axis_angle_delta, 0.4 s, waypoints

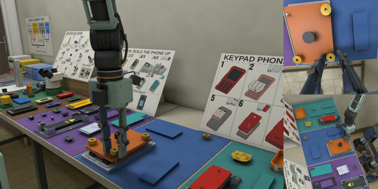R 376 -23 64, 0 0 -100, 17 -99 0, 39. Base. Camera 11 -464 366, 71 65 -27, 67 -74 -3

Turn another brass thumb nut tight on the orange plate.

position: 0.0 0.0 0.0; rotation: 0.00 0.00 -1.00 39.4; gripper: 0.0
base: 0.0 0.0 0.0
